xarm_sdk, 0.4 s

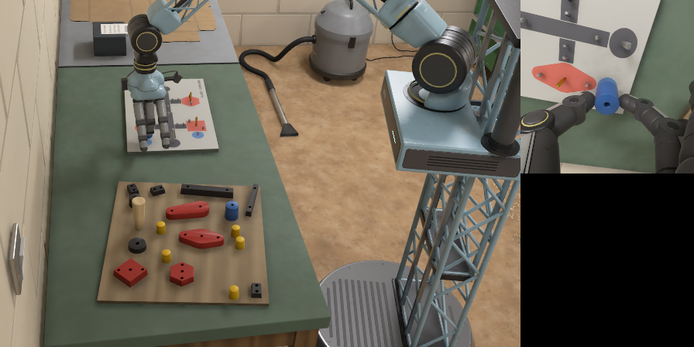R 819 -75 937, 0 0 -100, -36 93 0, 30, tips 0 -28 176, 30 111 168, 0 25 178, -30 111 168. Base. Camera 540 1535 2031, -3 -79 -61, -100 -3 9
arm.set_servo_cartesian([819.2, -75.3, 937.4, 180.0, 0.0, -158.6])
arm.set_gripper_position(170)
arm.move_thumb(0.0, -28.2, 175.6)
arm.move_index(30.3, 110.6, 168.1)
arm.move_middle(0.0, 25.5, 177.8)
arm.move_ring(-30.3, 110.9, 167.9)
base.move(0.0, 0.0, 0.0)

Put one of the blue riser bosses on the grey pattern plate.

arm.set_servo_cartesian([820.6, -74.1, 934.2, 180.2, 0.2, -158.7])
arm.set_gripper_position(85)
arm.move_thumb(0.0, -25.2, 174.8)
arm.move_index(30.3, 110.5, 168.1)
arm.move_middle(0.0, 21.0, 176.2)
arm.move_ring(-30.3, 110.9, 168.0)
base.move(0.2, 0.0, 0.0)
